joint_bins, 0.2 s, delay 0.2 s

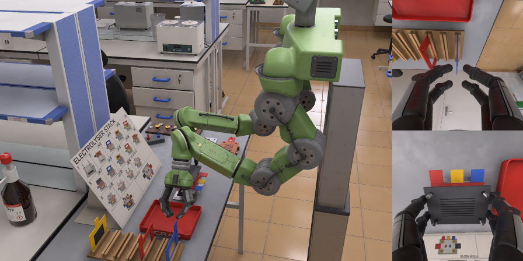R joints -22 -17 62 60 47 -131 -21, 452 -48 99, 0 -1 -100, -1 100 -1, 114, tips 18 -65 148, 18 65 148, -18 65 148, -18 -64 148. L joints -7 -35 64 84 26 -148 54, 388 293 164, -1 52 -85, -100 -1 0, 18, tips 19 17 146, 18 -17 147, -18 -17 147, -18 17 147. Torso joints 829. Base. Camera -21 1324 1076, 26 -84 -48, -96 -28 -4

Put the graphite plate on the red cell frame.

128 129 124 128 124 134 125 200 128 128 128 128 128 128 128 128 128 128 128 128 128 128 128 128 128 128 128 37 128 128 128 128 128 128 128 128 128 128 128 128 128 128 128 128
